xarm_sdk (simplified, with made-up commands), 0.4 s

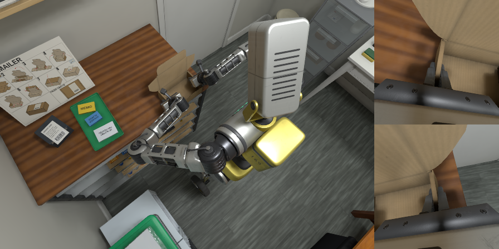R 479 -96 907, 64 -1 -76, -1 -100 1, 9. L 464 114 907, 64 -1 -76, -1 -100 0, 9. Base. Camera 26 400 1921, 23 -26 -94, -66 -75 5
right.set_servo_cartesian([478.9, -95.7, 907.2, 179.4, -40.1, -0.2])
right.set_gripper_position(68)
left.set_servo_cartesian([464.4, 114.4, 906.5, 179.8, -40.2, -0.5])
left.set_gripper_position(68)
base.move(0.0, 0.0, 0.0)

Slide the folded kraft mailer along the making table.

right.set_servo_cartesian([502.5, -43.7, 910.1, 180.3, -40.1, 2.3])
right.set_gripper_position(0)
left.set_servo_cartesian([477.0, 162.2, 911.1, 180.0, -40.1, 2.0])
left.set_gripper_position(0)
base.move(-0.1, 0.1, 0.0)
